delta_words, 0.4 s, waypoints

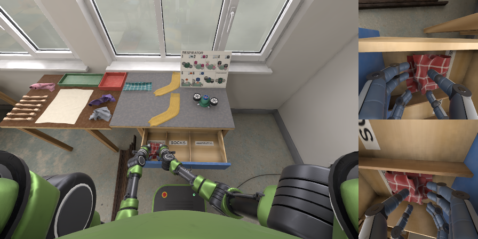R -149 947 306, -37 91 19, 4 22 -97, 35, tips 0 -27 145, 12 25 146, -12 25 147. L -221 945 304, 7 97 22, 8 -23 97, 36, tips 0 28 145, 12 -26 146, -12 -26 147. Base. Head 0 57. Camera 1601, 0 84 54, 100 0 0

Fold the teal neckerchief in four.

R right 46 up 144 away 29 tipnear 6 cw 10 tipright 9 close 1t500501500i500500500m500499500 L left 21 up 144 away 30 tipnear 6 cw 8 tipright 2 open 1t500499500i500500500m500501500
